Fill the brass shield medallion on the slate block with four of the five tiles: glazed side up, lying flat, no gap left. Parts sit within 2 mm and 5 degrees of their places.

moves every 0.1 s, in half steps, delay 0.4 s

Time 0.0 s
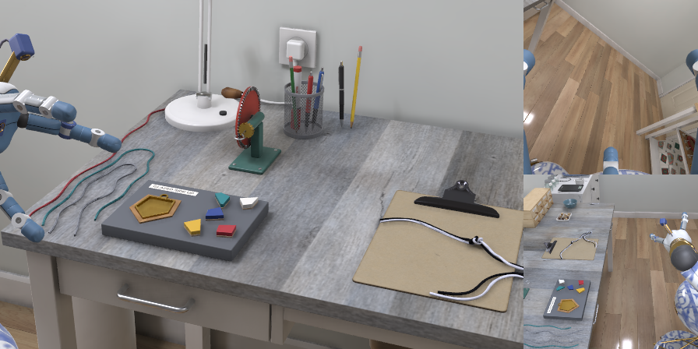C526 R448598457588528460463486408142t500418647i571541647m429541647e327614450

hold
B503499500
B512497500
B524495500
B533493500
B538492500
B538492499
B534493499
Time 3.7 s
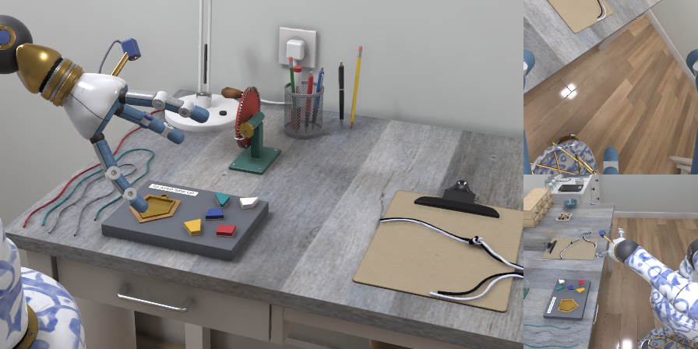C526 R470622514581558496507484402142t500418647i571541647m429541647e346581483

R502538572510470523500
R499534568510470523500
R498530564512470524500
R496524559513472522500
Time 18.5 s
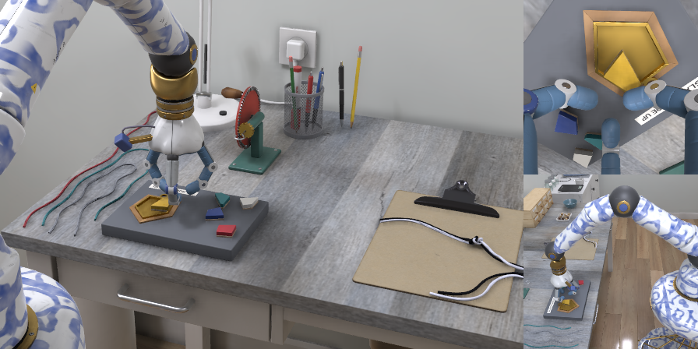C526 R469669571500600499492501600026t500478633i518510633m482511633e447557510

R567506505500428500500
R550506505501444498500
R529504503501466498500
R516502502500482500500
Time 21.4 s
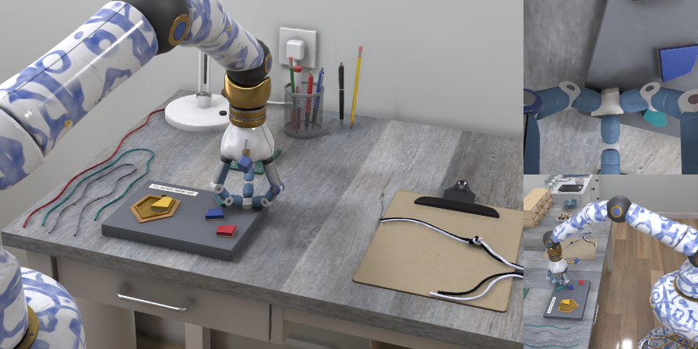C526 R493673574500600500415500553018t500482633i515509633m486508633e465572508

R500490500
R500482500
R498480499499502502500i498497499
R490484498499516502500i498496498
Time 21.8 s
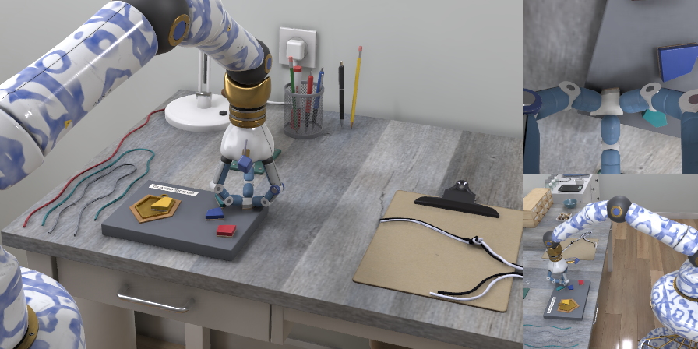C526 R493673574500600500415500553018t500482633i515509632m486508632e465572508

R477490499500532500500
R461492500498556499500
R449492497498574499500t500503498
R444494495499582502500
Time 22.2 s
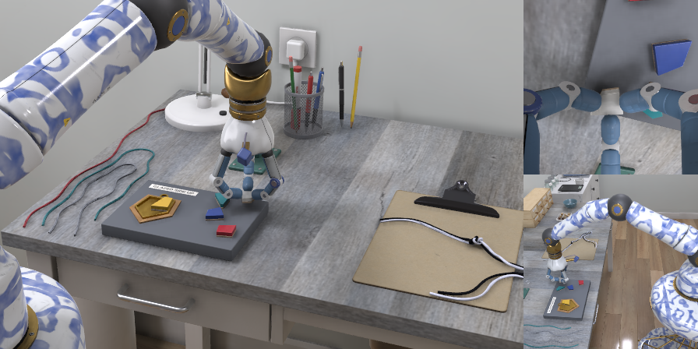C526 R493670574499600499416500554018t500482633i515509633m486508632e465571507

R442494494499586502500
R443496497499586502500m502498499
R443496497500584500500
R443498497498584499500
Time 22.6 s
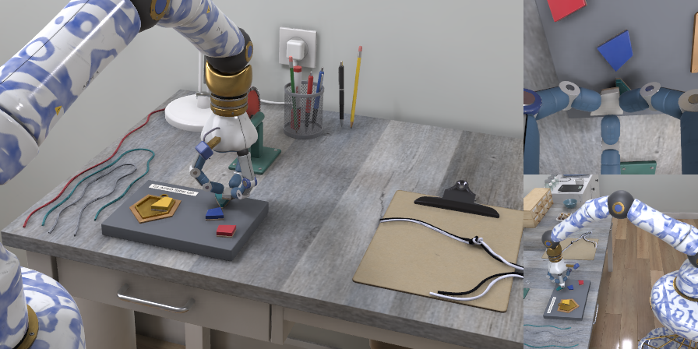C526 R484668573500600499447501585018t500482633i515509633m486508632e459565508

R443498497497586501500
R443502497499586502500
R444502495499584502500
R442504494500584500500
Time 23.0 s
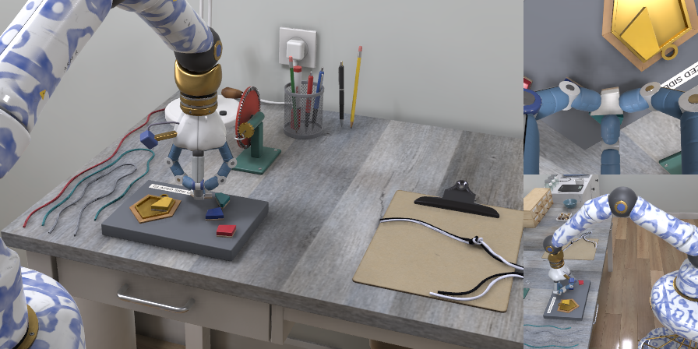C526 R471668572500600499515501599018t500482633i515509633m486508632e447558510

R443506497500582500500
R454504497500568500500
R467504497497552501500
R477502497497534501500
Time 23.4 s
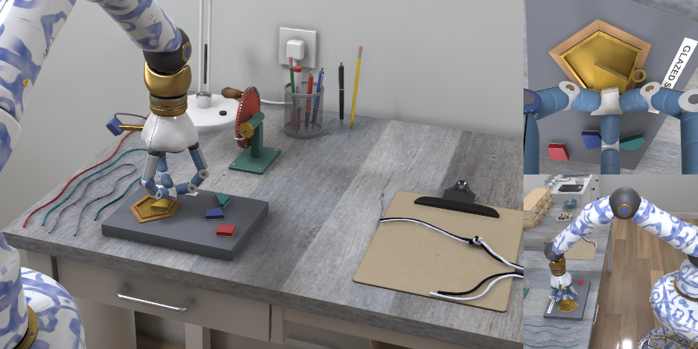C526 R459668571499600499570501571018t500481633i515509632m486507632e436555512

R487502499500518500500
R496500500500508500500
hold
R500500500
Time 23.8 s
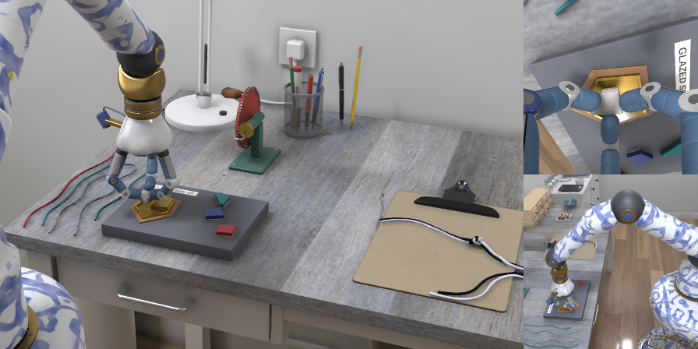C526 R451669571499600499593501538018t500481633i515509632m486507632e428554513

hold
hold
R501502498501500498500
R503504497
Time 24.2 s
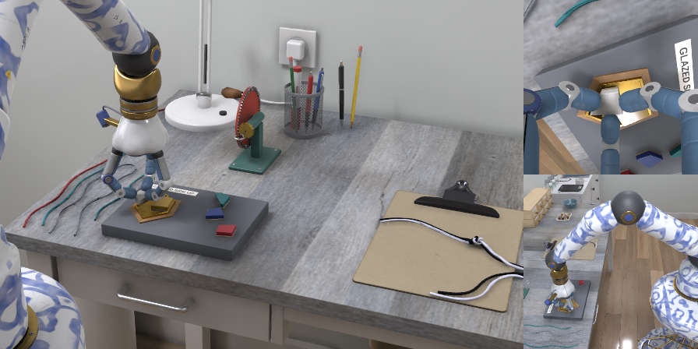C526 R450669571499600499594501534018t500481633i515509632m486507632e428554513

R503506497
R503508499
R501506498m501498499
R501504498
R503504499
